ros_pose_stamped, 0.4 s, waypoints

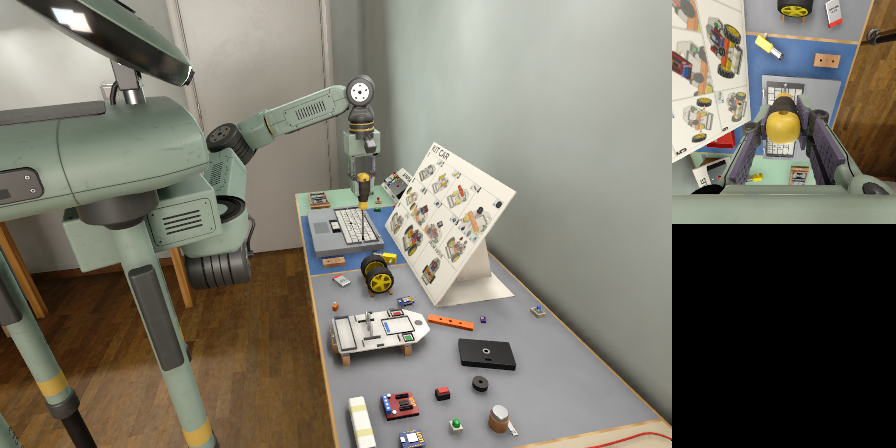R 650 135 195, 0 0 -100, -96 29 0, 31. Base. Camera 125 -665 555, 43 79 -44, 86 -50 -5
pose: {position: {x: 0.6505, y: 0.1348, z: 0.1950}, orientation: {x: -0.594, y: 0.804, z: -0.001, w: 0.001}}
gripper: {position: 0.0310}
base: {forward: 0.0000, left: 0.0000, turn_left: 0.000}

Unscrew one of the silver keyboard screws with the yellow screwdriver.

pose: {position: {x: 0.6473, y: 0.1346, z: 0.1948}, orientation: {x: -0.166, y: 0.986, z: 0.003, w: -0.001}}
gripper: {position: 0.0215}
base: {forward: 0.0001, left: 0.0000, turn_left: 0.000}
